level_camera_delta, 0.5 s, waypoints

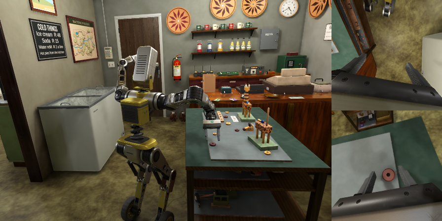R 273 579 1192, -3 79 -61, -100 1 5, 63. L -130 266 1908, 0 100 0, -86 0 52, 110. Base. Camera 635, -1 30 95, 100 5 0

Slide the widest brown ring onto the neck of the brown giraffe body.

R499528500500501501500 L500500500 B500500500
